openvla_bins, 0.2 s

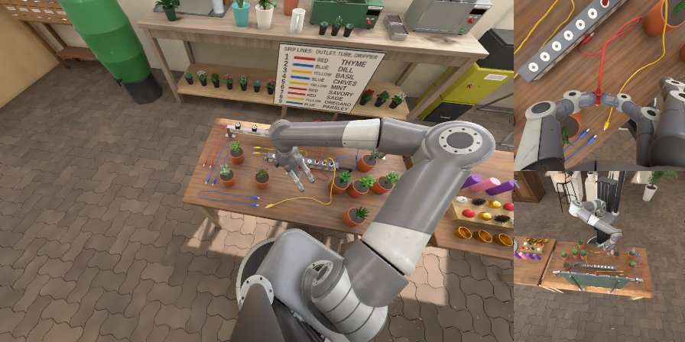R 160 -6 819, 26 43 87, 59 64 -49, 6, tips 0 -17 159, 30 106 170, 0 12 161, -30 106 170. Base. Head 35 61. Camera 857, 0 -49 -87

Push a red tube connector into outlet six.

129 119 108 145 145 115 0 128 129 127 128 128 128 128 127 127 128 128 128 128 128 128 128 128
